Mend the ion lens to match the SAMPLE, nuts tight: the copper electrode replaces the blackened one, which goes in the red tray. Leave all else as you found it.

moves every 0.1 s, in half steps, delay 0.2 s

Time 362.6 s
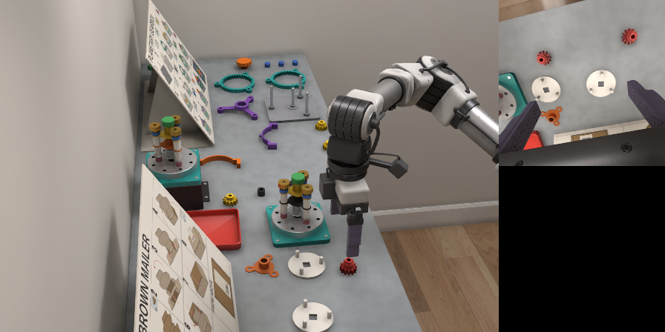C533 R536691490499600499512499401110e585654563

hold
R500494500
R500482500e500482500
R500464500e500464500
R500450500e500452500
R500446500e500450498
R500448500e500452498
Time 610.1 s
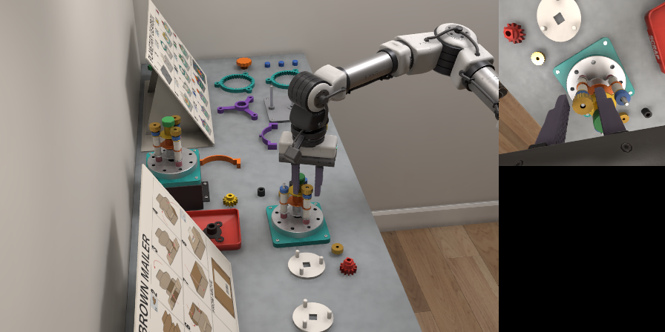C533 R523705541499600500402499521032e602647587

R502456500
R510456492500498500503
R519466481500494500500
R535480467500490500500
R551494454500486500500
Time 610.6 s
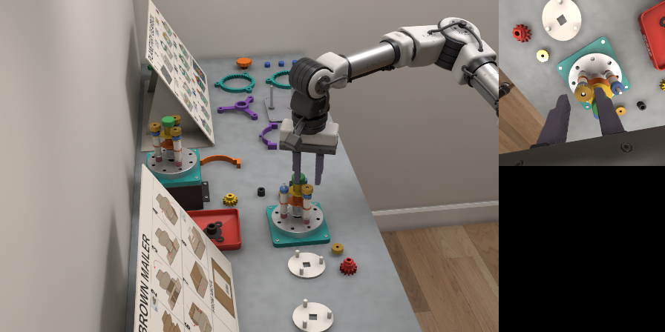C533 R524696540499600500402499520031e603642586

R558512448500486498500
R552532452500486498500
R539558465500490500500
R523582477500494500500
R512592490
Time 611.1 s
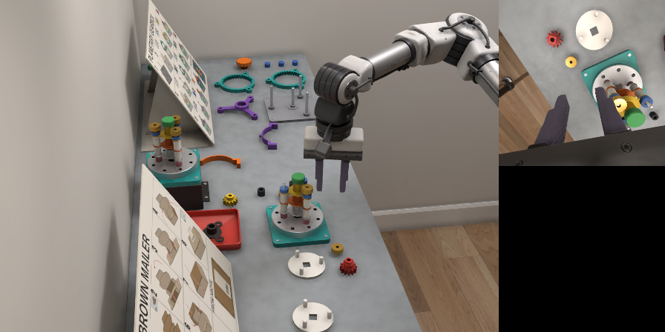C533 R536698529499600500400499508034e606643588

R504590496
R500574500
R500552500
R500530500
R500514500
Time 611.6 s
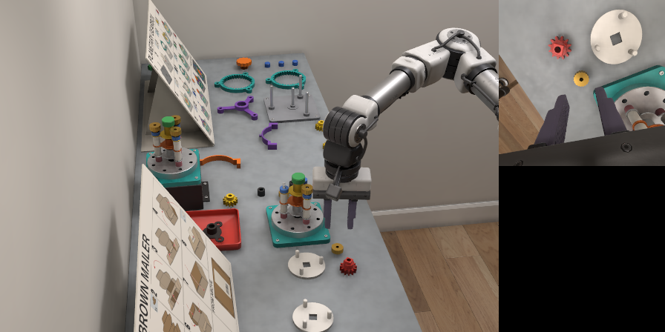C533 R538719527499600500400499507034e604652589

R500504500500498500500
R500500500
hold
R500500500
R500508500
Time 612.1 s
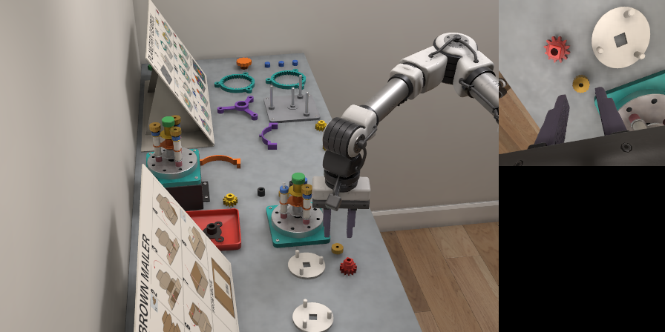C533 R538722527499600500400499506034e604653589

R500518500
R500526500
R500528500500502500500
R500526498
R500526500
R500522500
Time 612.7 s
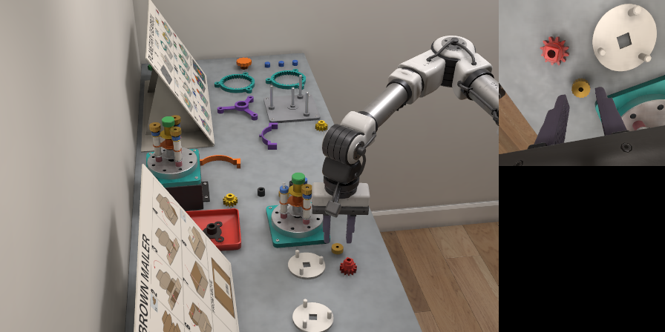C533 R539727527499600500400499507034e603656589

R500520502
R500512500
hold
hold
R500500500500500500466
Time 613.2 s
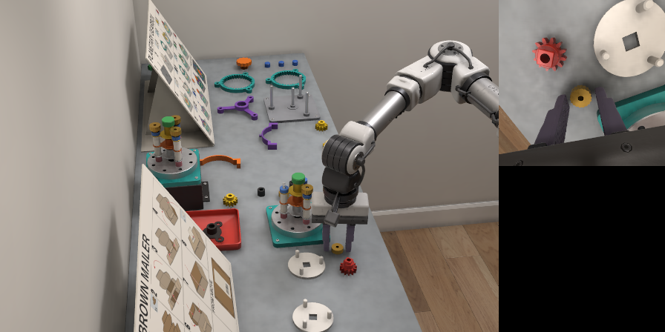C533 R538732527499600500400499507034e603658590

hold
hold
hold
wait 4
R500486500
R500468500
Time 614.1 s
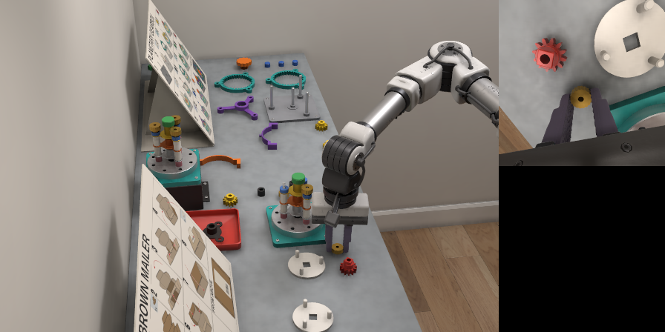C533 R538732527499600500400499507024e603658590

R500444500
R500424500e510472500
R500402500e512462498
R498392502e512450494
R494390508500496500500e512448492
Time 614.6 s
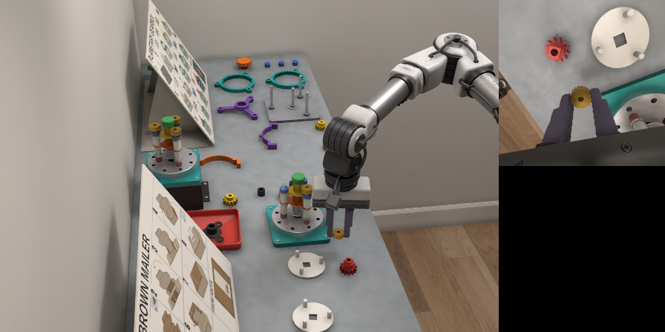C533 R539717527499600500400499507024e605651589

R491398518500494500500
R481420535500488500500
R470444553500482500500
R456472573500474500500
R449490588500470500500
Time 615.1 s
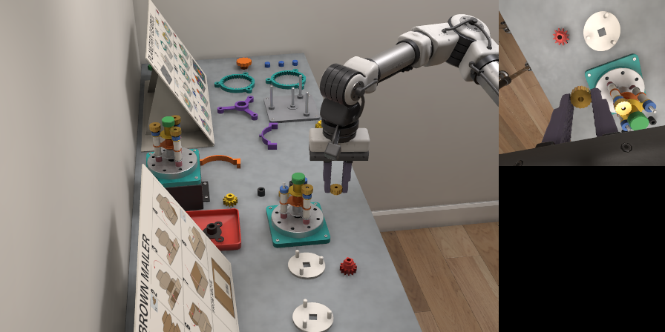C533 R535694533499600500400499499024e608642588

R451500588500470500500
R455504578500474500500
R464512561502480500500
R475524543502486500500
R487532524500492502500
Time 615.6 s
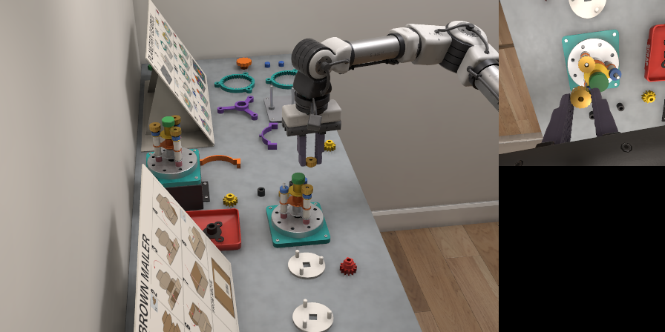C533 R523693553499600499403499476024e606647589

R494532510500496502500
R498522502
hold
hold
hold
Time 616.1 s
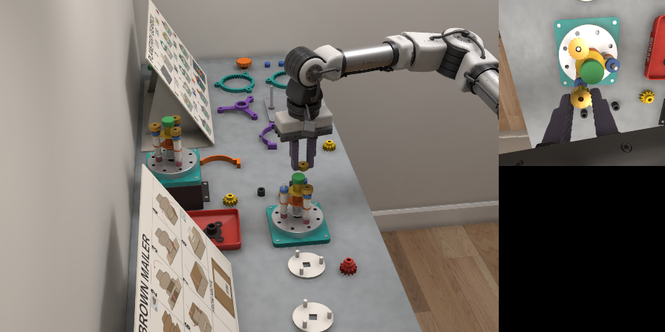C533 R522699556499600500404499472024e606651590

R500502500
R500508500
R500512500
R502512502
R502512502
R500514500
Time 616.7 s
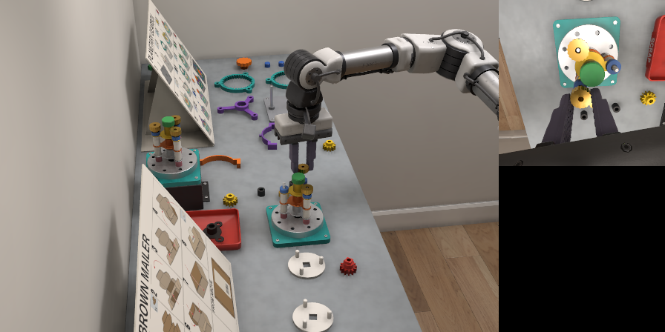C533 R522701556499600500404499472024e606651590

R500514498
R500514500
hold
R500502500
hold
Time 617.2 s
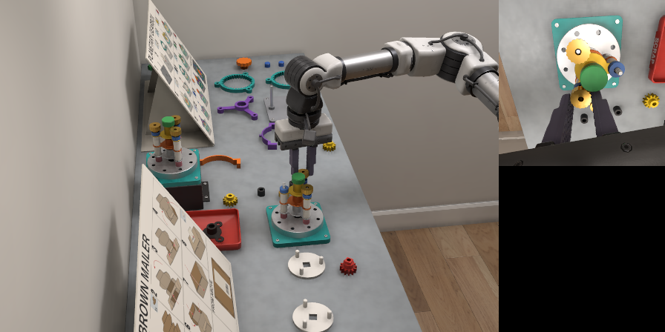C533 R522704556498600500404499472024e606653590

hold
R502502500500542500500
R504500502500584500500
R504500500500606500500
R504500500500606500500
R504500498500608500500
R504500498500608500500
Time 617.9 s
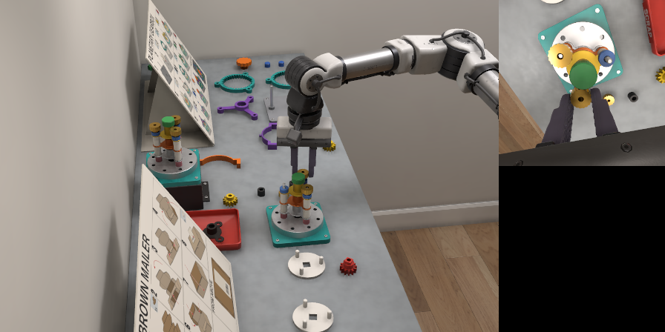C533 R522704556499600500404499526024e607650590

R504500498498608500500
R504500498498600500510
R502500498500566500506
R502498500500522500500
R500498502500460500500
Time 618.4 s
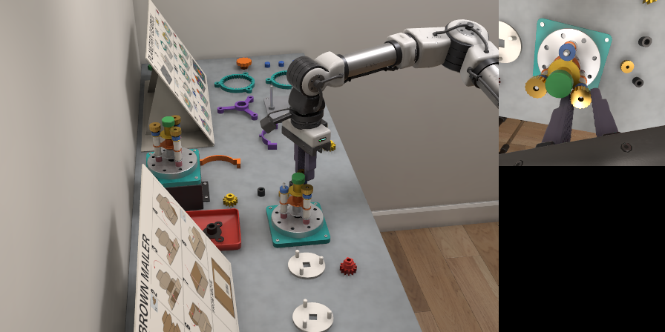C533 R523704556498600500460500592024e608645589

R498498504500412500500
R496500504500386500500
R496502502500380500500
R496500502502380500500
R496500500502380500500
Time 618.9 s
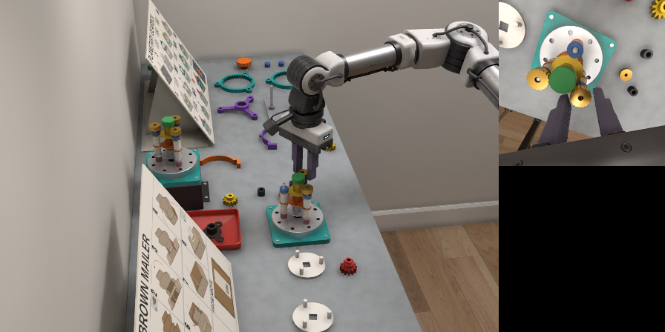C533 R523704557499600500418499558030e608649590

R494500500500380500500
R494502498500388500485
R496500498500426500500
R500500500500478500500
R502500502500542500500
